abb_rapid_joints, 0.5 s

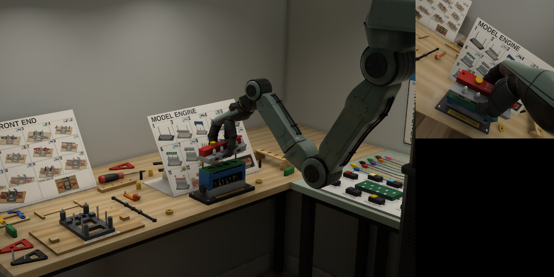R joints -2 24 110 5 -96 7, 676 70 986, 0 13 -99, 100 0 0, 50, tips 19 21 149, 31 90 150, 8 90 151, -13 52 67. Torso joints 645. Base. Camera -874 1419 1648, 74 -61 -29, -64 -77 0
MoveAbsJ [-2.5,23.9,110.1,4.6,-96.4,6.8], vmax, fine, tool0;
g_MoveTo 50.4;
Set_thumb [18.7,20.6,148.9];
Set_index [30.9,89.9,150.5];
Set_middle [8.2,90.3,150.6];
Set_ring [-13.3,51.8,66.7];
Set_torso [644.7];
Set_base [0.0,0.0,0.0];

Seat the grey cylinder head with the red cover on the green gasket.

MoveAbsJ [-2.2,23.9,110.3,5.2,-96.4,6.9], vmax, fine, tool0;
g_MoveTo 37.6;
Set_thumb [18.6,19.3,148.8];
Set_index [31.0,90.7,150.5];
Set_middle [8.6,91.2,150.6];
Set_ring [-13.3,52.0,67.0];
